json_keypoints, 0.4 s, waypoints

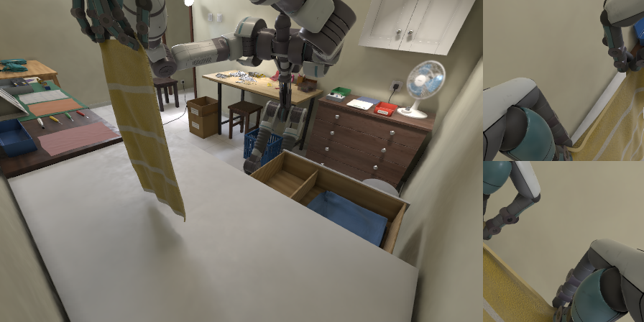R 893 -194 681, 30 2 -95, 95 6 31, 0, tips 21 45 154, 30 63 155, 5 60 154. L 933 -15 689, -6 5 -100, -80 59 8, 0, tips 17 -44 155, 26 -62 154, 6 -61 155. Base. Camera 1265 421 736, -74 -38 -55, -49 87 5
{"right": {"points": [856.7, -196.8, 795.0, 883.8, -194.5, 677.7, 902.8, -193.3, 683.8], "thumb": [20.5, 45.1, 153.6], "index": [30.0, 63.1, 154.9], "middle": [5.4, 60.2, 154.3]}, "left": {"points": [940.5, -21.2, 808.1, 924.8, -9.1, 689.3, 940.9, -20.8, 687.7], "thumb": [17.0, -43.8, 154.7], "index": [25.9, -61.9, 154.2], "middle": [6.4, -60.8, 154.9]}, "base": [0.0, 0.0, 0.000]}

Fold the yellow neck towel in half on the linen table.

{"right": {"points": [883.4, -202.6, 779.3, 910.5, -200.6, 662.0, 929.5, -199.4, 668.1], "thumb": [24.1, 74.0, 142.3], "index": [28.7, 45.2, 147.2], "middle": [6.6, 51.5, 149.6]}, "left": {"points": [967.2, -25.7, 792.1, 951.6, -13.5, 673.4, 967.7, -25.3, 671.7], "thumb": [24.0, -78.2, 141.8], "index": [29.1, -44.8, 146.5], "middle": [6.5, -52.5, 150.3]}, "base": [0.0, 0.1, 0.000]}
